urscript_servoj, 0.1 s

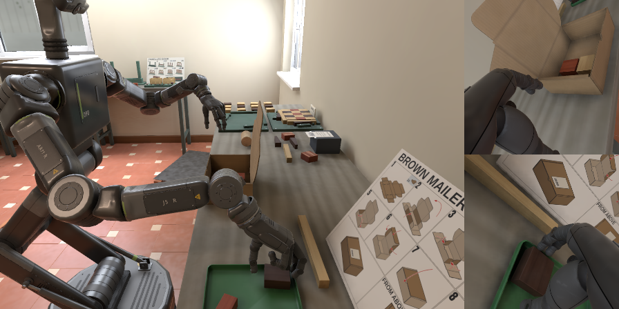R joints 49 37 -28 63 33 -62 8, 635 -432 815, -1 -14 -99, 100 -9 0, 73, tips 15 3 124, 24 90 125, 7 91 125, -10 40 66, -21 39 59. L joints 28 53 -14 111 82 -69 -23, 461 248 934, 13 -16 -98, -61 77 -21, 96, tips 15 12 123, 24 -105 125, 6 -106 125, -10 -40 66, -22 -39 60. Torso joints 278. Base. Camera 556 -932 1304, -2 92 -39, 100 1 -2
servoj([0.8552, 0.6484, -0.4867, 1.0944, 0.5763, -1.0853, 0.1351]) # right
rq_move(62) # right
set_thumb([0.015, 0.003, 0.124]) # right
set_index([0.024, 0.090, 0.125]) # right
set_middle([0.007, 0.091, 0.125]) # right
set_ring([-0.010, 0.040, 0.066]) # right
set_little([-0.021, 0.039, 0.059]) # right
servoj([0.4927, 0.9315, -0.2389, 1.9406, 1.4281, -1.2096, -0.4073]) # left
rq_move(0) # left
set_thumb([0.015, 0.012, 0.123]) # left
set_index([0.024, -0.105, 0.125]) # left
set_middle([0.006, -0.106, 0.125]) # left
set_ring([-0.010, -0.040, 0.066]) # left
set_little([-0.022, -0.039, 0.060]) # left
set_torso([0.278])
set_base([0.000, 0.000, 0.0000])

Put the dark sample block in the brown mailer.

servoj([0.8341, 0.6565, -0.4827, 1.1165, 0.5742, -1.0836, 0.1459]) # right
set_index([0.024, 0.091, 0.125]) # right
set_index([0.024, -0.106, 0.124]) # left
set_ring([-0.010, -0.040, 0.067]) # left
set_little([-0.021, -0.039, 0.060]) # left
set_base([0.000, 0.000, 0.0001])
